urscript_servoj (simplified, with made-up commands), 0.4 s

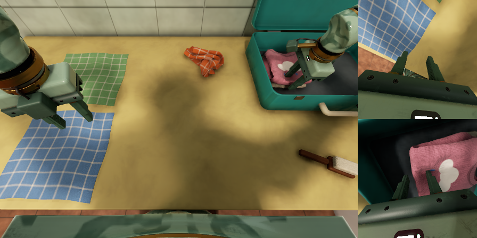R joints 115 59 -119 90 -109 75 -81, 574 -387 831, 15 1 -99, 99 0 15, 40. L joints 141 58 -119 141 -102 94 -113, 354 224 944, 0 0 -100, 33 -94 0, 46. Torso joints 222. Base. Head 0 60. Camera 185 0 1238, 50 0 -87, 0 -100 0
right: servoj([2.0132, 1.0217, -2.0691, 1.5683, -1.9011, 1.3156, -1.4103])
right: rq_move(161)
left: servoj([2.4689, 1.0162, -2.0723, 2.4623, -1.7870, 1.6337, -1.9639])
left: rq_move(149)
set_torso([0.222])
set_base([0.000, 0.000, 0.0000])
set_head([0.0017, 1.0481])

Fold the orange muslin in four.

right: servoj([2.0432, 1.0284, -2.0718, 1.5786, -1.8966, 1.3614, -1.4359])
set_head([0.0027, 1.0479])
